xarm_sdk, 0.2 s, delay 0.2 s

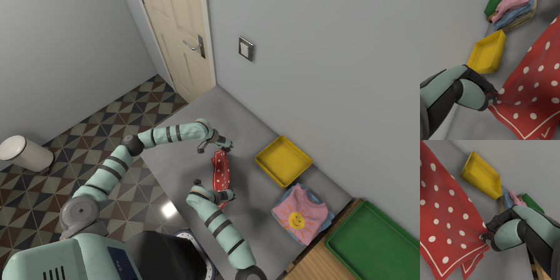R 490 32 104, 0 -1 -100, 91 -41 1, 0, tips 14 36 102, 19 45 105, 3 47 105. L 632 209 105, 0 0 -100, -74 67 0, 0, tips 11 -38 102, 17 -46 105, 3 -45 104. Base. Camera 394 -127 983, 22 43 -88, 78 -61 -11
right.set_servo_cartesian([490.1, 32.1, 103.9, 179.7, 0.2, 65.5])
right.set_gripper_position(0)
right.move_thumb(13.8, 36.1, 102.4)
right.move_index(18.9, 44.7, 104.6)
right.move_middle(3.3, 47.2, 104.9)
left.set_servo_cartesian([632.1, 209.3, 105.2, -179.9, -0.1, -132.0])
left.set_gripper_position(0)
left.move_thumb(11.2, -37.9, 101.9)
left.move_index(16.6, -46.2, 104.9)
left.move_middle(2.7, -45.4, 103.7)
base.move(0.0, 0.0, 0.0)

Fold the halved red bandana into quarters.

right.set_servo_cartesian([511.8, 15.4, 76.1, 179.8, -0.3, 60.8])
right.move_thumb(16.3, 56.5, 92.0)
right.move_index(16.1, 28.7, 96.5)
right.move_middle(3.9, 38.6, 100.7)
left.set_servo_cartesian([653.1, 192.8, 76.5, -180.1, -0.1, -131.5])
left.move_thumb(15.4, -57.0, 91.5)
left.move_index(16.9, -29.2, 96.5)
left.move_middle(3.7, -38.7, 100.6)
